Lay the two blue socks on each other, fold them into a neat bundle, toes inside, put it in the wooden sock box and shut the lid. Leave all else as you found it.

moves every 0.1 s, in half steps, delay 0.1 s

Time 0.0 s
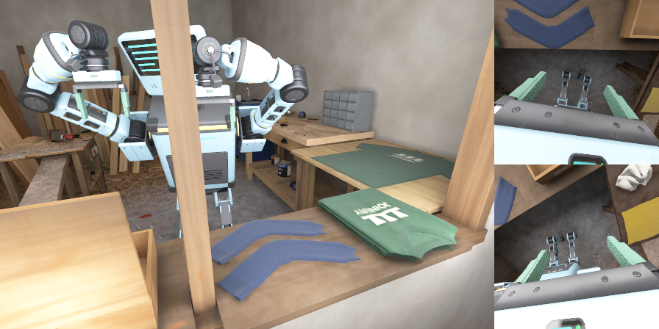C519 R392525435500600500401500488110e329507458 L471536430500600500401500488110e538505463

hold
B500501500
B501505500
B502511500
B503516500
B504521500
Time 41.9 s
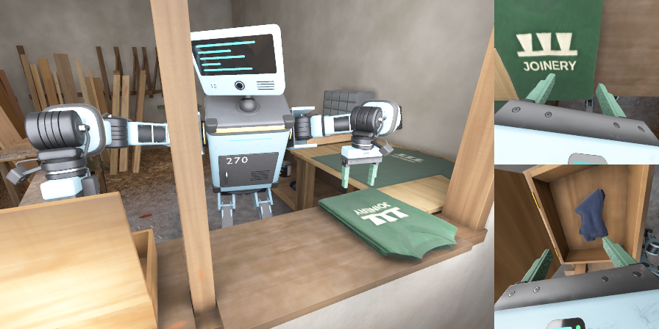C519 R415569349508597477468524592098e394534434 L586584429501600500401501489078e636540487

R544410458465500486500e505470509
R547408456463500486500
R546412458465500488500
R544414460465500488500
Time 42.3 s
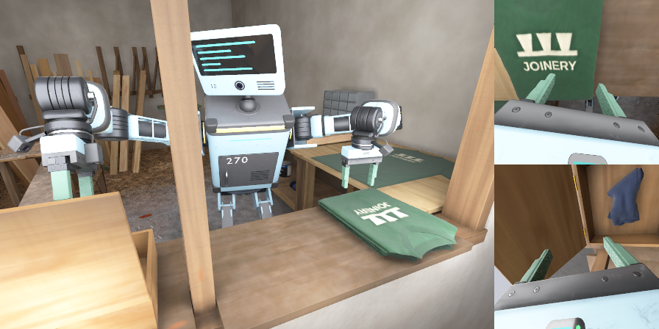C519 R425550340516587453472550582098e396528435 L586584429501600500401501489078e636540487

R538422464469500489500
R531436469475500491503
R522456478482500494500
R513472487488500495500
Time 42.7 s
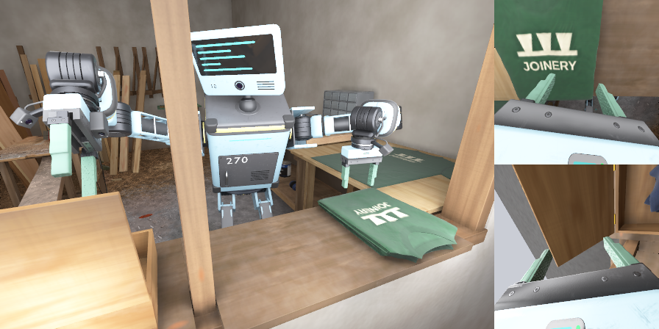C519 R433534332522574436476568570101e399525434 L586584429501600500401501489078e636540487

R507486495494500497500
hold
hold
hold
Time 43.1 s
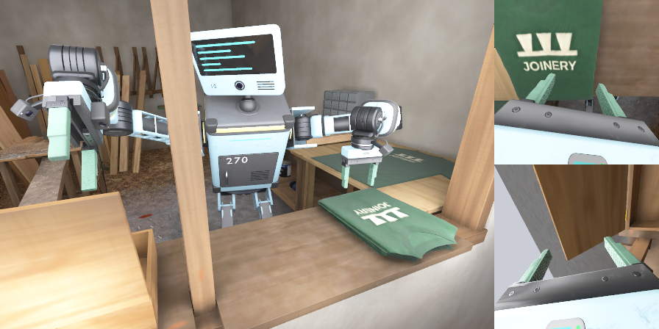C519 R434532331523571433477570567101e399525434 L586584429501600500401501489078e636540487

R506518479
R514536459
R519548448
R519546450500500500494
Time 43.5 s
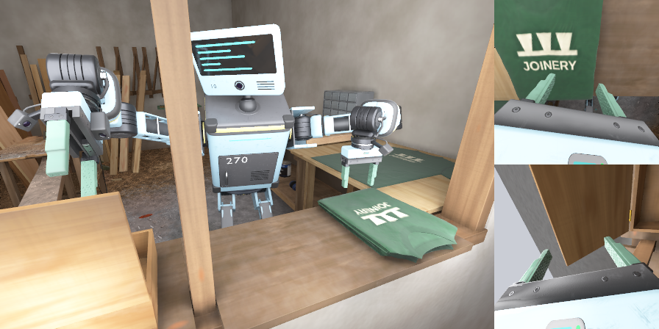C519 R436538324523571434477570567101e406527430 L586584429501600500401501489078e636540487

R514540459
R509530475498500500479
R498510500
R489492525500500500479
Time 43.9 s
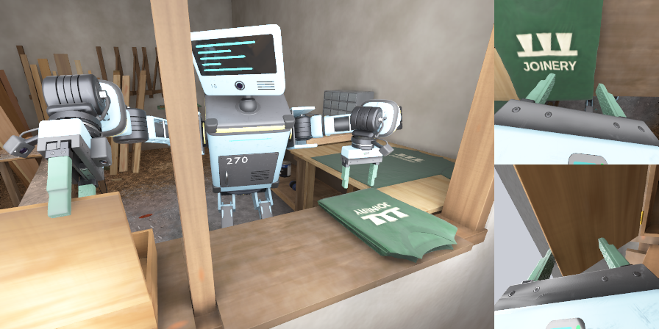C519 R439543319523570433477571566075e411530427 L586584429501600500401501489078e636540487

R481488546
R476490562502500502486
R470486577
R467492589e406498559
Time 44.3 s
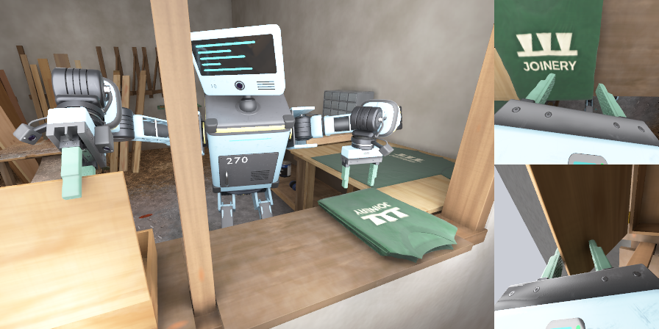C519 R434541331523571433476571567047e395530434 L586584429501600500401501489078e636540487

R464496599
R464508603
R466526599
R467542593500500500497
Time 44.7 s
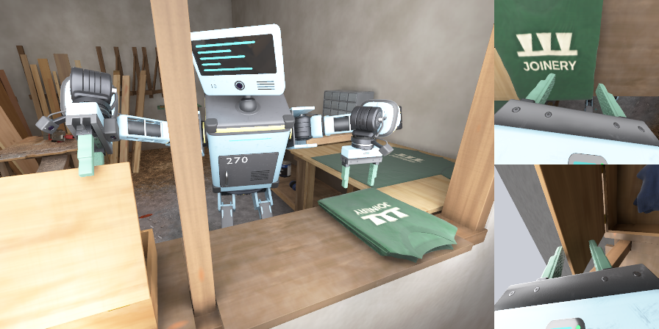C519 R427542352523571433476571567047e376533449 L586584429500600500401501489078e636540487

R469556585
R472566580
R475576574
R477582566
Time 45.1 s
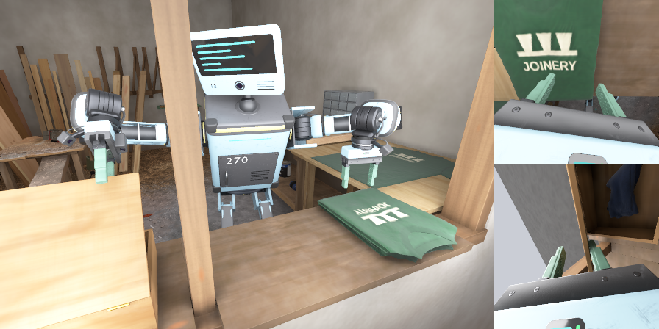C519 R421556369523570433476571566044e364542463 L586584429500600500401501489078e636540487

R480588556
R483592551502500500505
R486590543
R488582537500500500505
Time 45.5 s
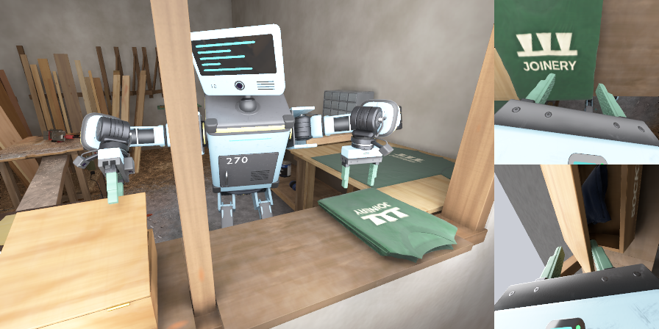C519 R417575380522571433476571567049e357550475 L586584429501600500401501489078e636540487

R491566529
R492554523
R494544516
R497534508
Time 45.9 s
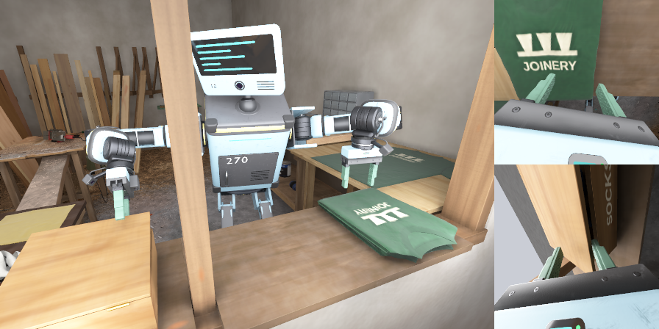C519 R415587385522570433476571566055e355553482 L586584429501600500401501489078e636540487

R498522504
hold
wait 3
R500502500
R500504500
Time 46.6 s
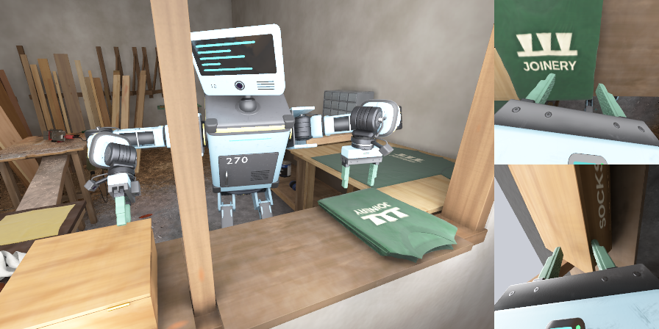C519 R415590386522571433476571567055e355553482 L586584429501600500401501489078e636540487

R500506500
R500506500
R500506498
R500506498
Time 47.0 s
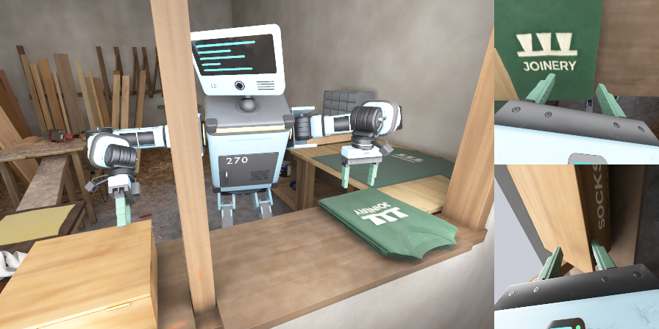C519 R415592386522571433476571567055e355554482 L586584429501600500401501489078e636540487

R500506500
R500506500
R500508500
R500508500
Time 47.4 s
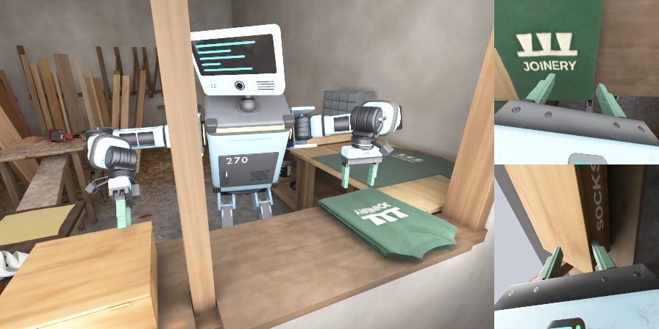C519 R415593386522571433476571567055e355554483 L586584429501600500401501489078e636540487

R500506500
R502506500
hold
R500502500
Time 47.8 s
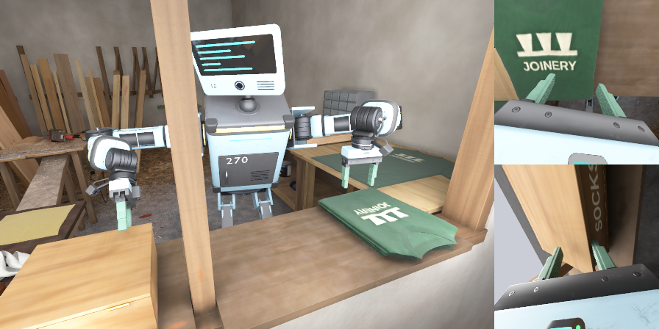C519 R415594386522571433476571567055e355554482 L586584429501600500401501489078e636540487

hold
hold
R492500521500500498508
R486494543500500500518
R483472551500500500500
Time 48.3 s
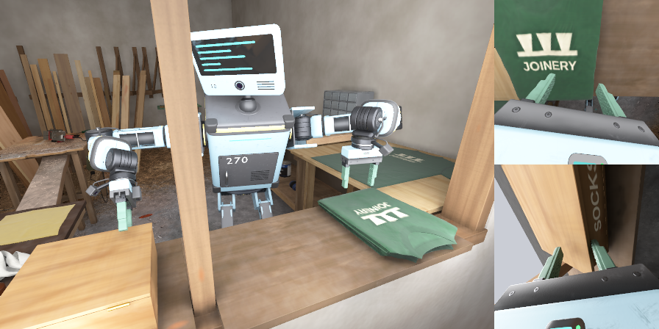C519 R414594389523571433477571567066e354554487 L586584429501600501401501489078e636540487

R485446545500500500512
R488424535e497508532 Le502500500
R491414527502500500506
R492424519
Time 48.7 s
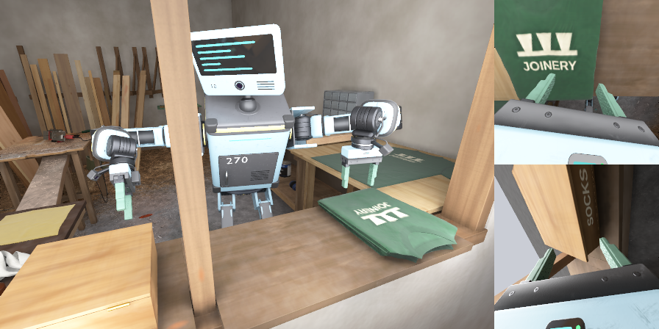C519 R411582398523570433477571567090e353555495 L586584429501600500401501489078e636540487

R495448514
R497472506
R500492502
hold
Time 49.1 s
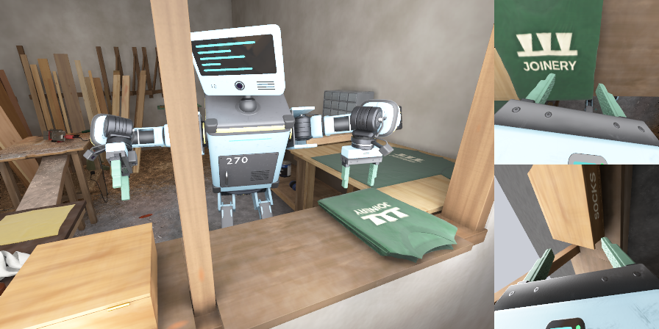C519 R410572400523571433477570567091e353555495 L586584429501600500401501489078e636540487

hold
hold
hold
hold
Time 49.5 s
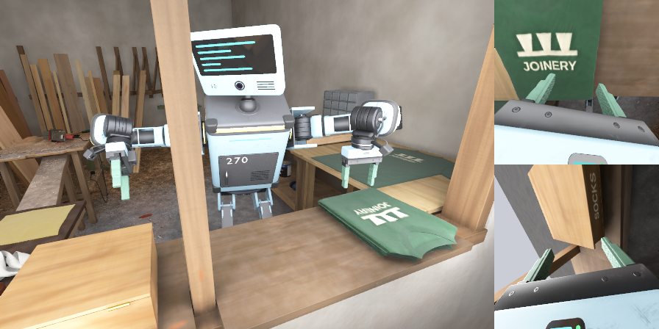C519 R410572400523571433477570567091e353555495 L586584429501600500401501489078e636540487

hold
hold
hold
hold
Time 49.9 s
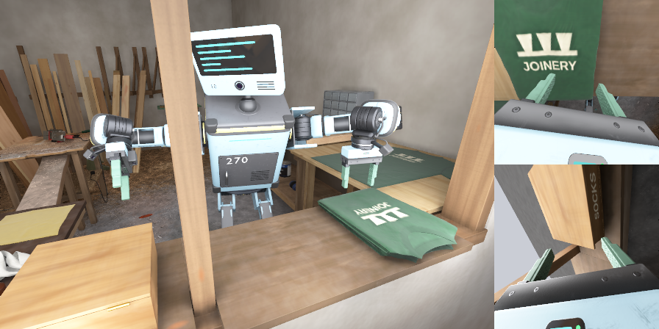C519 R410572400523571433477570567091e353555495 L586584429501600500401501489078e636540487

done
